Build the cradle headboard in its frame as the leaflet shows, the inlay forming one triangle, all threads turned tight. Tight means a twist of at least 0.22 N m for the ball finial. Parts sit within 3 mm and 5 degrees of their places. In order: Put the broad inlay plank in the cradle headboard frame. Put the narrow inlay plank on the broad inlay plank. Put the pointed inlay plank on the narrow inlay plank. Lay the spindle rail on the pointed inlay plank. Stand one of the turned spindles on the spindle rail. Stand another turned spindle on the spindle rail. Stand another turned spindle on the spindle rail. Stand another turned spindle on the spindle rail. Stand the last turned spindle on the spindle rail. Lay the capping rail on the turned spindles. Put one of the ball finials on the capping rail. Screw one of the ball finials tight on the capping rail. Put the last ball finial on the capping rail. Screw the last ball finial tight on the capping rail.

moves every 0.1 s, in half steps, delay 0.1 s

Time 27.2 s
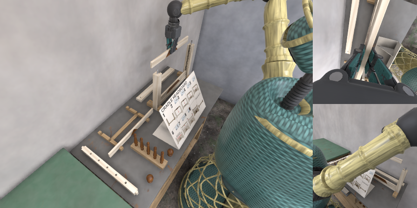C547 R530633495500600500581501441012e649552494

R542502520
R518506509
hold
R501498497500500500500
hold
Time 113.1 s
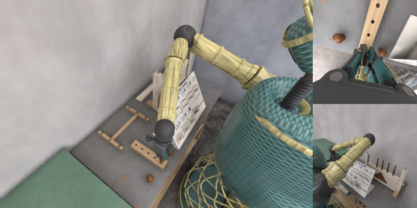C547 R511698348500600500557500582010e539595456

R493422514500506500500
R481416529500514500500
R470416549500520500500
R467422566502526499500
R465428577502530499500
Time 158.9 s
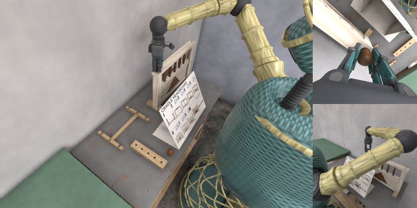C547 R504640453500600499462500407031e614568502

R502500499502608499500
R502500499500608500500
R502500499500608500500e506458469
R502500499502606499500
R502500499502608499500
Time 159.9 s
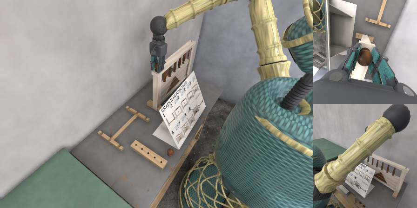C547 R505640453500600500433500575031e615543481

R502498499500518500500
hold
hold
R502500499500500500500
hold
hold
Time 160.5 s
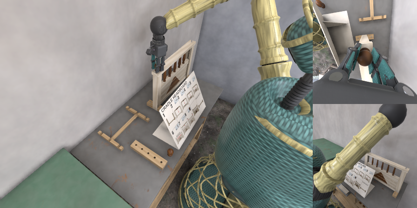C547 R505640453499600500447500585031e615542480

hold
R502498499500492500517
R502498499500480500500
R500500500500446500500
R500502500499414498500
R499502498499398498500
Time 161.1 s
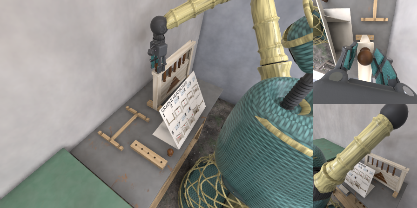C547 R505639453500600500425500566048e616547485

R499500498500394500500
R499498498500396500500e499552544
R500500500500396500500
R500502500500394500500
R500500500500394500500
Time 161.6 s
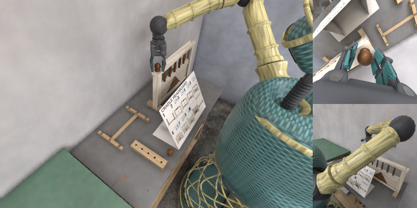C547 R505640453500600500404500473048e615561496

R499500498500396500500
R499500498500396500500e493548529
R500500500500396500500
R500500500500394500500
R499500498500394500500
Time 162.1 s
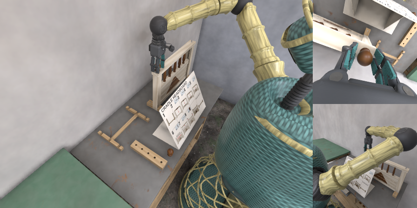C547 R505639453500600500471500404048e613572503

R501500497500396500500
R500502500500396500500e492540520
R500500500499394498500
R499502498499394498500
R499500498500394500500
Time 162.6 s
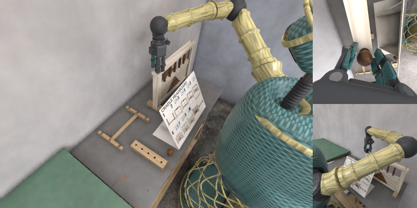C547 R505639453501600500565500424048e611582508

R499500498500396500500e492536513
R500500500500396500500
R500502500500396500500
R502500499500394500500e492532510
R501500497500394500500
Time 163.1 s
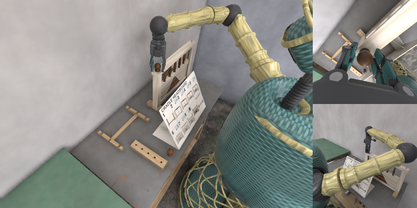C547 R505640453500600500599500513048e610591511

R499500498500396500500
R500500500500396500500e491532508
R500500500500402500460
R500500500500434500460
R499500498500474500460
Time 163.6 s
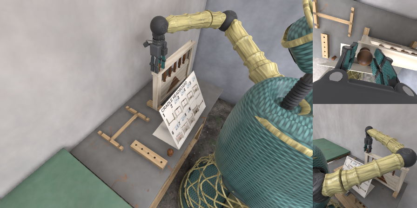C547 R505640453500600499547501588035e608598513

R500500500502532499490
R500500500502580499490
R500500500500600500490e506476494
R500500500500602500500
R500500500500604500500
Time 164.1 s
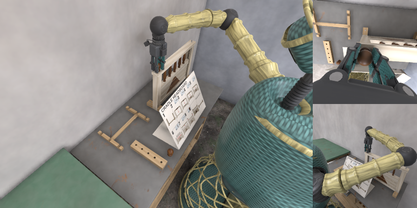C547 R505640452500600500585500553033e609593512

R500500500500604500500
R500500500500604500500e508472490
R500500500502604499500
R501500502502604499500
R503500501500606500500e509468489
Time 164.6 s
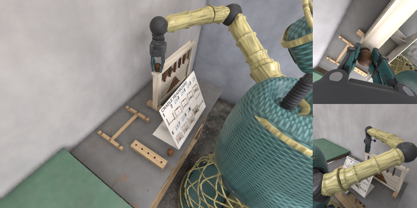C547 R504640453500600500591500460033e611584509

R503500501500606500500
R502500499500608500500
R502500499502606499500e507466486
R502500499502608499500
R502500499500608500500
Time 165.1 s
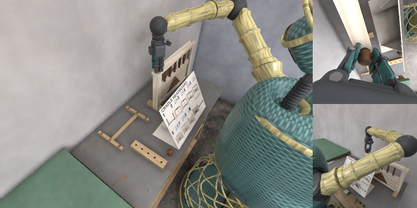C547 R504640453501600500514500401033e613575505

R502500499500608500500
R502500499502606499500
R502500499502608499500e506460477
R502500499502608499500
R502500499502608499500
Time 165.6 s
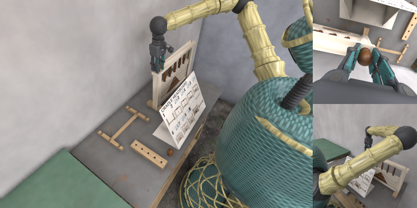C547 R504640453500600499423500436033e615564499

R502500499502606499500
R502500499502606499500
R502500499502608499500
R502500499502606499500e499452460
R502500499501608497500
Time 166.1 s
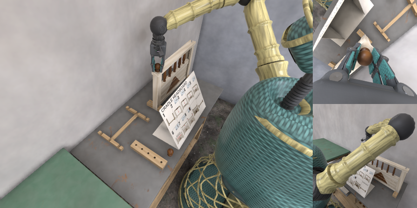C547 R505640453500600500405500532033e616551489

R501500497499606498500
R501498497502580499500
R502498499502536499500
hold
hold
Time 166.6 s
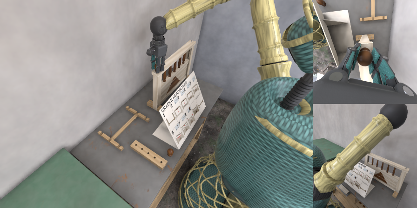C547 R505640453500600500445500584033e615543481

R502498499500494500515
R501498497500482500500
R499500498500448500500
R500502500500414500500
R498502501500400500500e499552549
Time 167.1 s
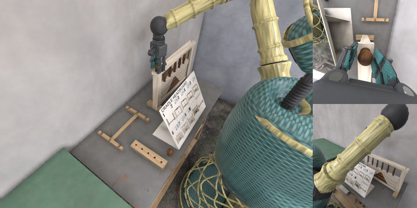C547 R505640453500600500424500565048e616548486

R500500500500396500500
R500500500500396500500
R499500498500396500500
R499500498500396500500e495548535
R500500500500396500500
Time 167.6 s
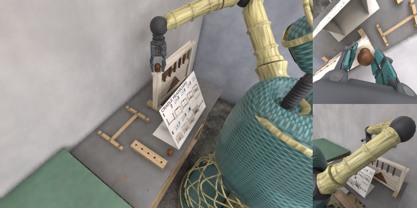C547 R505640453500600500404500473048e615561497

R500500500500398500500
R499500498500398500500
R499500498500398500500e492544524
R502500499500396500500
R500502500500396500500
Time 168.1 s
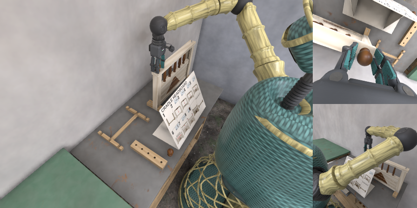C547 R505640453500600500469500405048e613573504

R499500498500396500500
R499500498500396500500e491540518
R500500500500396500500
R500502500500398500500
R501500497502398499500
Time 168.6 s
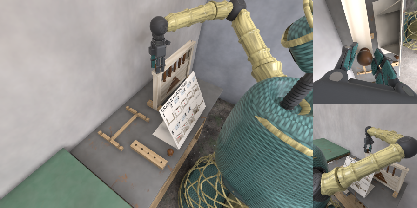C547 R505640453500600500562500422048e612582508

R501500497502396499500e492536513
R499500498500396500500
R498502501499396498500
R500500500500396500500
R501500497500398500500e492532510
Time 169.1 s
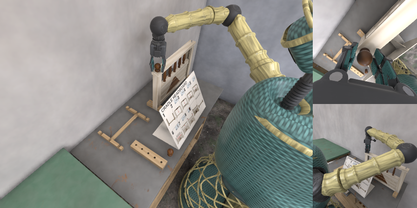C547 R505640453500600500600500508048e610591511

R500498500500398500500
R498502501500398500500
R499500498500396500500e490530507
R501500497502396499500
R500500500502404499460
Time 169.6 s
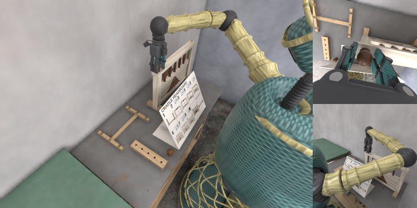C547 R505640453500600500549500587048e607599514

R500500500500434500460
R501500497500476500460
R502500499500532500467e502496499
R502500499500578500500
R502500499500600500500
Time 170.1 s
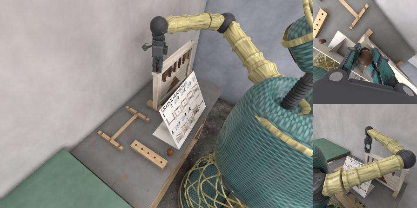C547 R505640453500600500530500595033e607599513

R500500500500606500500e506474494
R500500500500604500500
R500500500500602500500
R500500500500604500500
R500500500500602500500e506474491
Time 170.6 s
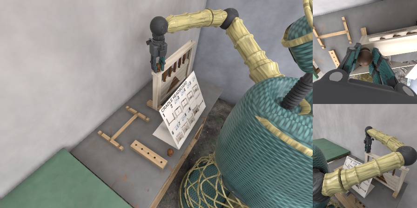C547 R504640453500600500596500529033e609591511

R502500499500602500500
R502500499500604500500
R502500499500604500500
R502500499500606500500e507470488
R502500499502606499500
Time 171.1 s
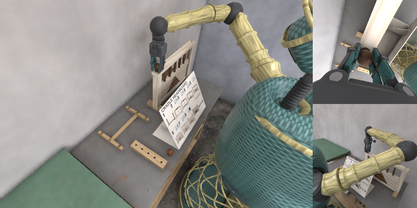C547 R504640453500600500577500437033e611583509

R502500499500608500500
R502500499500606500500
R502500499500606500500
R502500499500608500500e505464482
R502500499500608500500
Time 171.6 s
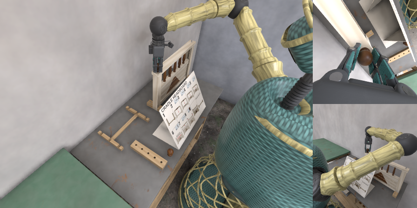C547 R504640453500600500487500401033e613573504

R502500499499606498500
R502500499499608498500
R502500499502606499500e505458472
R502500499502608499500
R502500499502608499500
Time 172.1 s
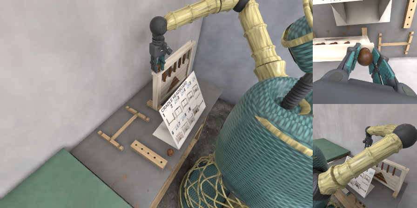C547 R505640453500600499409500459033e615562497

R502500499502608499500
R502500499502584499500
R502500499502540499500
hold
hold
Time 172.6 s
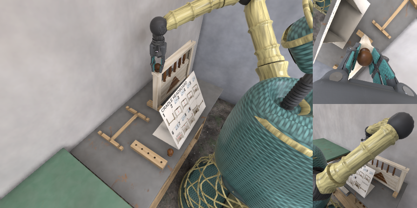C547 R504640453500600500403500525033e615554491

hold
R503500501500518500500
R503500501500534500500e500490493
R503500501499542498500
R503500501500538500500
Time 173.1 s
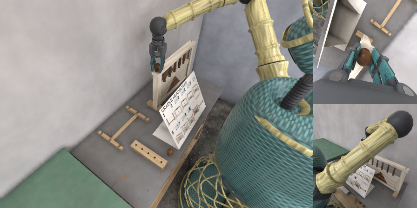C547 R504640453500600500409500541032e615552489

R502500499500522500500
R502498499500508500500
hold
hold
R502498499500502500521
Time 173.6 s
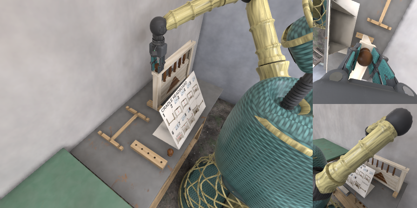C547 R505640453500600500415500553031e615550488

R502496499
hold
R499492498
R499472498
R501450497500498500500
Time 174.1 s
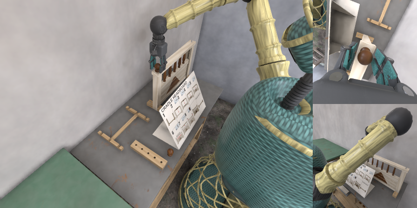C547 R505637453500600500416500554052e616549487

R503442483500488500500
R506450469500476500500
R508472461500468500500
R511488456500462500500
R512498453500462500500
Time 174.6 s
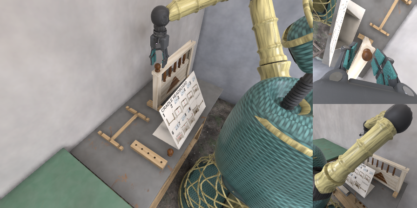C547 R507627445500600500406500533052e618547486

R510502454500462500500
R510508454499462498500e488514508
R511510456499462498500e487514509
R511510456500464500500e487512506
R511510456500464500500
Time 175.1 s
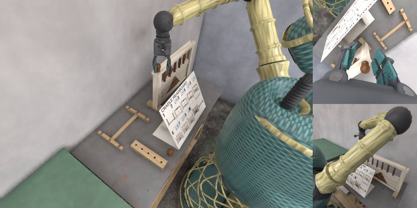C547 R510629433500600500400500498052e615549487

R510512454500462500500
R511512456500462500500
R513514458499464498500
R513516455499462498500
R510516457498462501500
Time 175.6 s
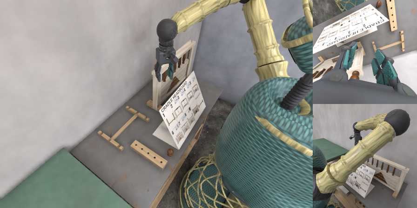C547 R513633421501600500407501463052e611552487

R511514459498464501500
R514516459500464500500
R513518458500462500500e475516505
R510518457499462498500
R511518459499464498500
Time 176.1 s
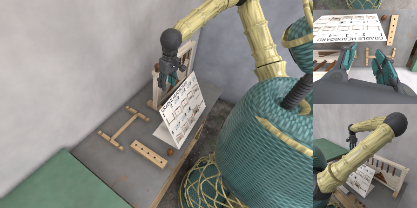C547 R517637410501600500426501432052e604555488

R512520461500464500500
R511518459498462501500
R511520459498462501500
R510522462500464500500
R510522462499464498500
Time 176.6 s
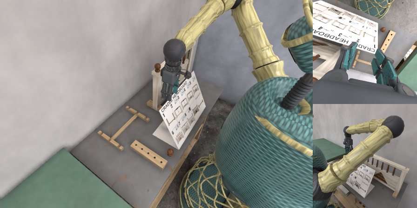C547 R520643399500600500454500411052e597558487

R510520462499462498500e467524501
R509522463500462500500
R508524466500464500500
R508522466500462500500
R508524466500462500500
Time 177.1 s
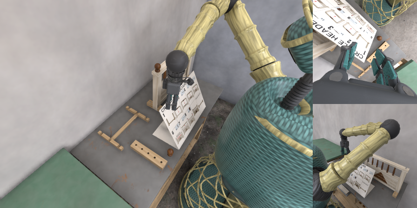C547 R522649389501600501489501401052e588563486

R508526466500464500500
R507524467498464501500
R505524468497462499500
R506526469499462498500e461532495
R504528471500464500500
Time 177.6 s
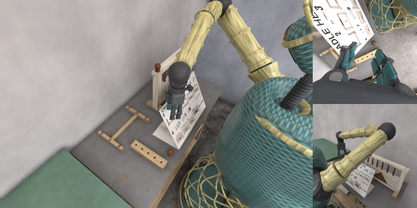C547 R524656380501600500524500403052e578569484

R504530471500464500500
R504530473500462500500
R502530474500462500500
R500532476500464500500
R502534477500464500500
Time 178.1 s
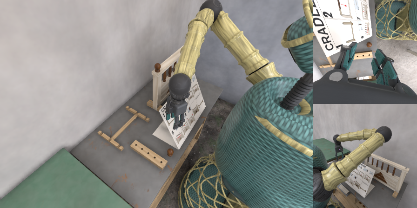C547 R525664373501600501556500417052e568576481

R500534478498462501500
R501536480498462501500
R499538481500462500500e468538492
R499542481500462500500e467540491
R498546482500464500500e468540492
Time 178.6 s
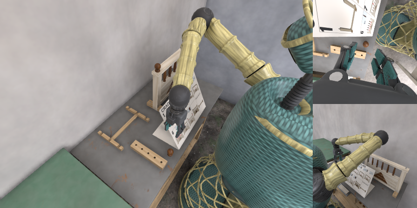C547 R525674368501600501582500443052e560586478

R498552482500464500500
R499562484500464500500
R497572485500464500500
R498584489500468500500
R499592491498476501500
